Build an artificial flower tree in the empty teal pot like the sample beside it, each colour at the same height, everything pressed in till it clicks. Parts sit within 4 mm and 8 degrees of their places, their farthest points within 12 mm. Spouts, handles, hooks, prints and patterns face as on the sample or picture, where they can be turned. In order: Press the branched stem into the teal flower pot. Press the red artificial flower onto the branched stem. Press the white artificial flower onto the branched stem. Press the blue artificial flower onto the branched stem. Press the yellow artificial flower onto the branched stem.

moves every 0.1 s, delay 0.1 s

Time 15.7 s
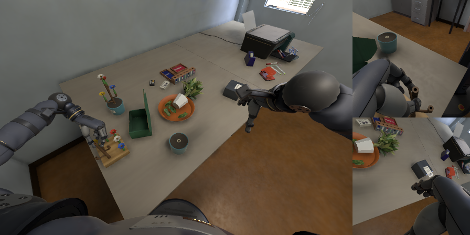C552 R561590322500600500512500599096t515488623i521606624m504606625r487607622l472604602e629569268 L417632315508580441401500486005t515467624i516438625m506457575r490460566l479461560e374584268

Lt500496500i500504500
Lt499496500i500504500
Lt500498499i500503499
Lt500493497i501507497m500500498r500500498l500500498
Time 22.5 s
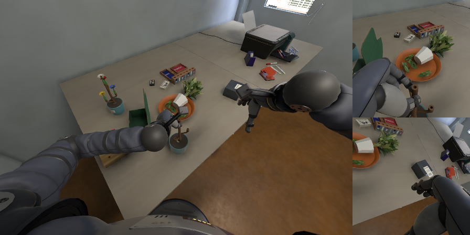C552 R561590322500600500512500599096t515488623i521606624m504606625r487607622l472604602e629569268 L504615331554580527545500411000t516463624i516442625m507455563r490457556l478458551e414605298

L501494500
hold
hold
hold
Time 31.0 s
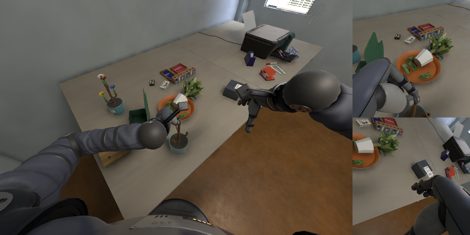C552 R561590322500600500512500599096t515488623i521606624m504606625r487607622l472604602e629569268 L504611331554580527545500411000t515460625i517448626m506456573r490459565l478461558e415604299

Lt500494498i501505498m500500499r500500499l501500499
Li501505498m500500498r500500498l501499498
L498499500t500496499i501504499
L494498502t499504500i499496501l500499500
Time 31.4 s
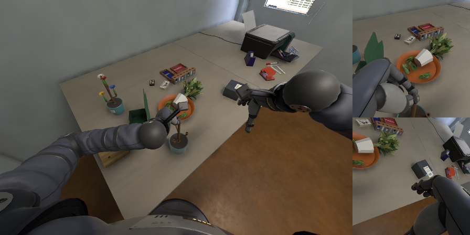C552 R561590322500600500512500599096t515488623i521606624m504606625r487607622l472604602e629569268 L504611331554580527545500411000t515459624i517448626m506456571r490459563l479460557e415604299

L487495505t499517500i498484501m500500502r500500502l500500502
L477491510t500523500i498478500m500500504
L467487515t500519500e464481492
L461483522500503500500i499490499r500500502l500501501e455472488
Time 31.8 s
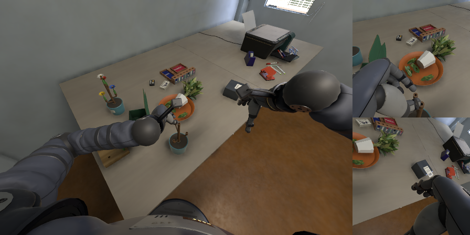C552 R561590322500600500512500599096t515488623i521606624m504606625r487607622l472604602e629569268 L496608334554580527545500411017t515476625i516431627m506456574r490459565l479460558e405599297

L459480527500507501500t500503500e450465483
L459480530500512501500
L460481529500516501500
L461483527499518501500t500499500
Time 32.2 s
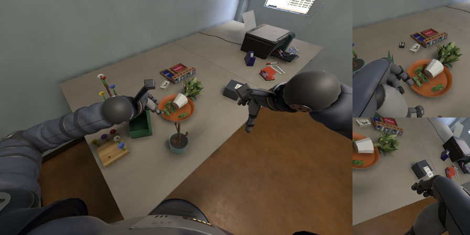C552 R561590322500600500512500599096t515488623i521606624m504606625r487607622l472604602e629569268 L480600345556581520533500406026t515482624i515425626m506456575r490459566l479461559e384583288

L461486524499518501500i500501500
L460490520500518501500
L458495514500518501500
L457501504500518501500
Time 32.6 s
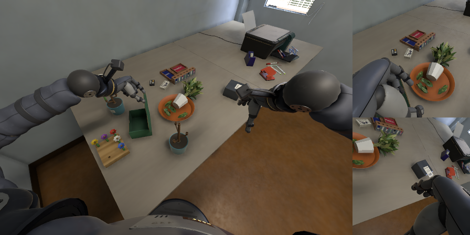C552 R561590322500600500512500599096t515488623i521606624m504606625r487607622l472604602e629569268 L463595354557582504507500400025t515481624i515425626m506456575r490459566l479461559e373570276

L457509495500519501500
L461516487501519501500
L465520482501519501500
L469523478500519501500
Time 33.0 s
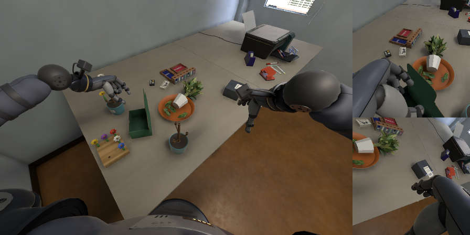C552 R561590322500600500512500599096t515488623i521606624m504606625r487607622l472604602e629569268 L445599351555583489480500402025t515481624i515426626m506456575r490459566l479461559e367562265

L471525477500519501500
L473526477501519501500
L473528478501519501500
L473530480501519502500
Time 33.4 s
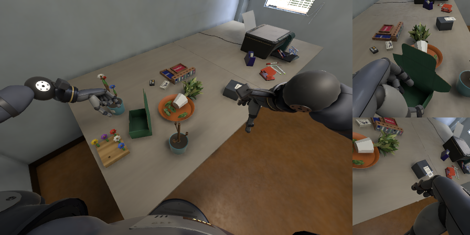C552 R561590322500600500512500599096t515488623i521606624m504606625r487607622l472604602e629569268 L432610341549584476455501411025t515481624i515426626m506456575r490459566l479461559e366558259

L473532484501519502500
L474534492501519501500
L476536501501519501500
L479537513501519501500e516540531
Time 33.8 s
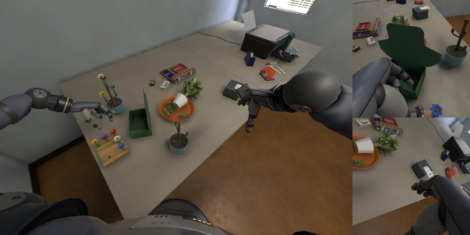C552 R561590322500600500512500599096t515488623i521606624m504606625r487607622l472604602e629569268 L420624335539585465432501426025t515481624i515426626m506456575r490459566l479461559e367566263

L483536523501519502500e524542540
L488534530501519502500e533540548
L493533533501517502500e540534553
L496531531501513501500e542524551
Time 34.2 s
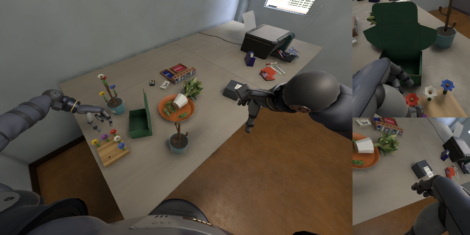C552 R561590322500600500512500599096t515488623i521606624m504606625r487607622l472604602e629569268 L413640345528586457415501447025t515481624i515426626m506456575r490459566l479461559e381583282

L498529528501510501500
L500528520501507501500
L503526512
L503521504501501502500
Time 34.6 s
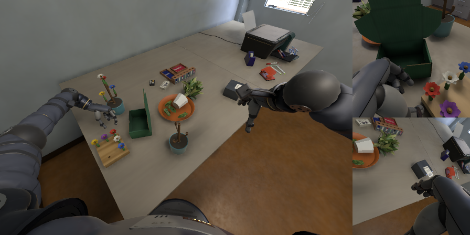C552 R561590322500600500512500599096t515488623i521606624m504606625r487607622l472604602e629568268 L412652354522586454409501459025t515481624i515426626m506456575r490459566l479461559e398588299

L502514498
L501507497
L500502499500500500500
hold
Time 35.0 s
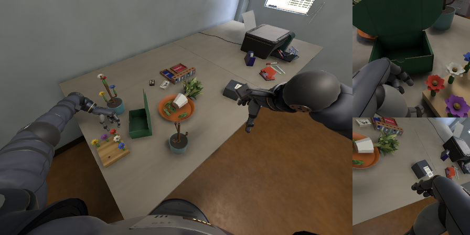C552 R561590322500600500512500599096t515488623i521606624m504606625r487607622l472604602e629569268 L413657354520587455409500459025t515481624i515426626m506456575r490459566l479461559e400589300

hold
L502502496t500497500i500504500
L504504490t500495500i500507500
L506506483t500495500i500507500
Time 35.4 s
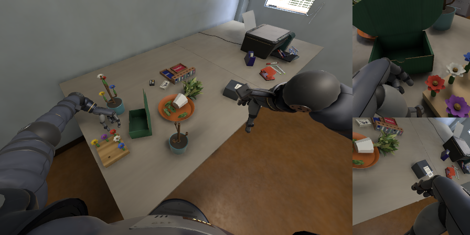C552 R561590322500600500512500599096t515488623i521606624m504606625r487607622l472604602e629568268 L414658353520587454409500460023t515479624i515427626m506456575r490459566l479461559e397590297

L508506480t500495500i500507500
L507505483t500496500i500507500
L505502489t500496500i500507500
L503501495t500495500i501507500
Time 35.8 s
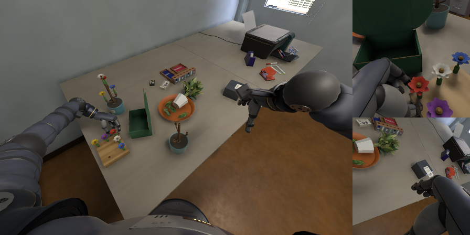C552 R561590322500600500512500599096t515488623i521606624m504606625r487607622l472604602e629569268 L417660346520587454409500460013t515474625i515436626m506456575r490459566l479461559e390592289

Lt500495500i501508500
Lt500495500i501507500
Lt500495500i501508499
Lt500495500i501505499
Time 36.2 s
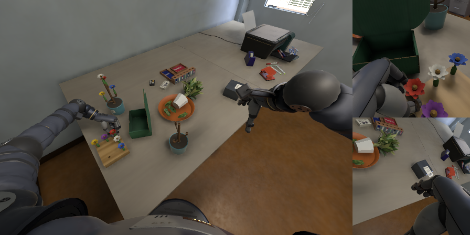C552 R561590322500600500512500599096t515488623i521606624m504606625r487607622l472604602e629569268 L417660346520587454409500459003t515469625i516444627m506456575r490459566l479461559e390592288

Lt500496499i501506498m500500499
Lt501491497i502511496m500500497r500500498l500499499
Lt501486495i502516494r500500497l501500497
Lt501485495m500500497
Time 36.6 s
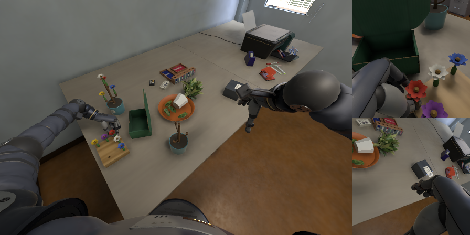C552 R561590322500600500512500599096t515488623i521606624m504606625r487607622l472604602e629568268 L417660346520587454409500459001t515468625i517446626m506456573r490459565l478461559e390592288

Lt501485495i503516494m500500497r500500497l501499497
Lm500500497r500500497l501500498
Li503516494m500500497l500500498
Lm500500497r500500497l500500498
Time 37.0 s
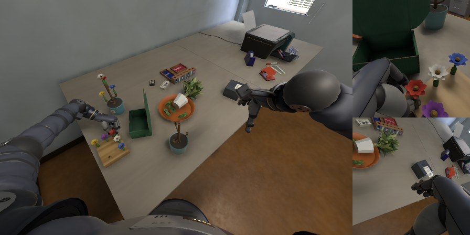C552 R561590322500600500512500599096t515488623i521606624m504606625r487607622l472604602e629569268 L417660346520587454409500459000t515466624i517447626m506456569r491460561l479460555e390592288

hold
L500499499t503486496m500500497r499500497l500499498
L500493499
L499486500m500500497r500499498l500499498
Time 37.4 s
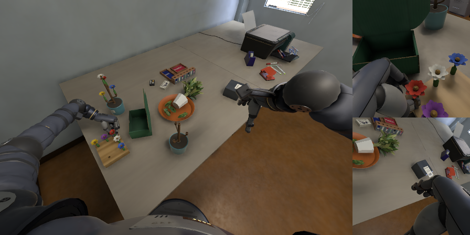C552 R561590322500600500512500599096t515488623i521606624m504606625r487607622l472604602e629568268 L417660345520587454409500460000t515466624i518447626m506456566r490460559l479460553e389591288

L499475502
L502465504e488483497
L511457500m500499499r499499499l500499499
L521453493
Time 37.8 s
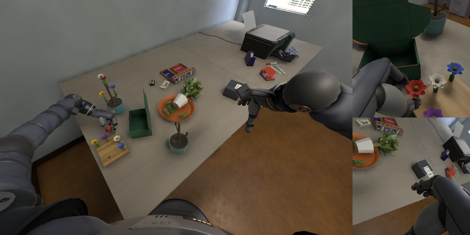C552 R561590322500600500512500599096t515488623i521606624m504606625r487607622l472604602e629569268 L418648346520587455409500459000t515466624i518447626m506456563r490459557l479459551e384585285

L528454486500499500500
L531456482r500499499
L533458480
L535460480499499499500
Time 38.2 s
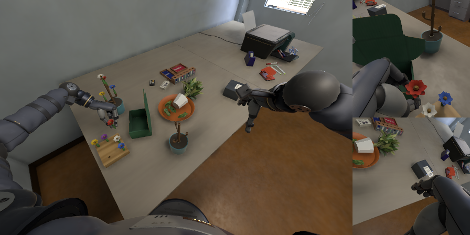C552 R561590322500600500512500599096t515488623i521606624m504606625r487607622l472604602e629569268 L430629340520587455409500459000t515466624i518447626m506455563r490458556l478458551e377578279

L538462481499498499500
L540463483e496489499
L543466487500499500500e501492507
L546470491500499500500
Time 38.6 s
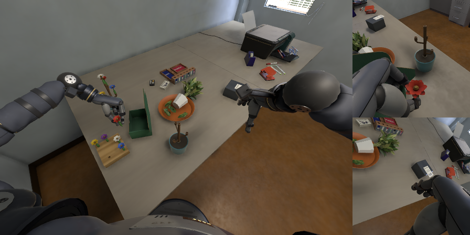C552 R561590322500600500512500599096t515488623i521606624m504606625r487607622l472604602e629569268 L446613333521587455410500457000t515466624i518447626m506455563r490457556l478458551e375574278

L550476497500499499500
L553482504500498499500t504486495r500499500
L554489510
L554494514500499500500
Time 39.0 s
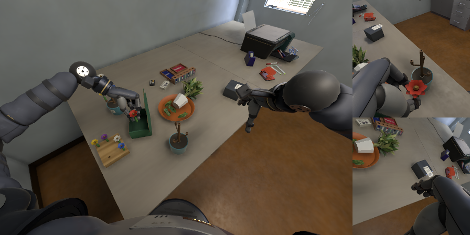C552 R561590322500600500512500599096t515488623i521606624m504606625r487607622l472604602e629569268 L468603332522587456411500455000t516466624i518447626m506455563r490457556l478458551e383577290

L553501518500498500500
L551506520e537509532
L546513518e535508526
L539519513e531510519
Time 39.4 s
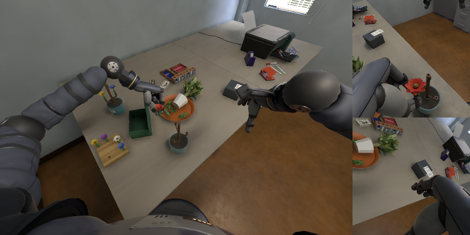C552 R561590322500600500512500599096t515488623i521606624m504606625r487607622l472604602e629568268 L490604340523587456411500454000t517466624i518447626m506455563r490457556l478458551e399582303

L528523504e519512508
L517524497
L507520496
L502514497
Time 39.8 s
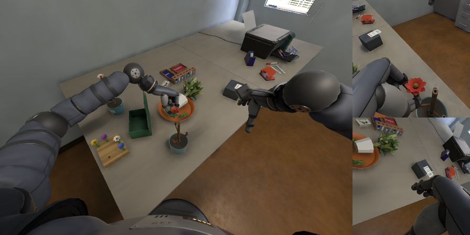C552 R561590322500600500512500599096t515488623i521606624m504606625r487607622l472604602e629568268 L501614341523587456411500454000t517466624i518447626m506455563r490457556l478458551e405586305

L500507499500499500500
Lt501486496
hold
hold
